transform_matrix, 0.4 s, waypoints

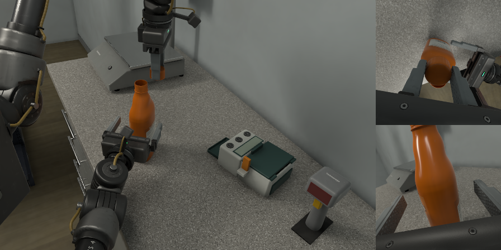R 296 427 134, -8 100 0, 100 8 0, 108. L 336 475 284, 0 0 -100, 13 -99 0, 38. Camera 580 -203 668, -18 77 -61, 96 27 5
right matrix: 0.001 0.997 -0.080 0.296 0.003 0.080 0.997 0.427 1.000 -0.002 -0.003 0.134; gripper: 0.108
left matrix: 0.991 0.132 -0.003 0.336 0.132 -0.991 -0.002 0.475 -0.003 0.001 -1.000 0.284; gripper: 0.038

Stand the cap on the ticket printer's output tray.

right matrix: 0.002 0.997 -0.080 0.301 0.002 0.080 0.997 0.373 1.000 -0.002 -0.002 0.141; gripper: 0.110
left matrix: 0.993 -0.122 0.001 0.422 -0.122 -0.993 -0.002 0.508 0.001 0.001 -1.000 0.254; gripper: 0.031
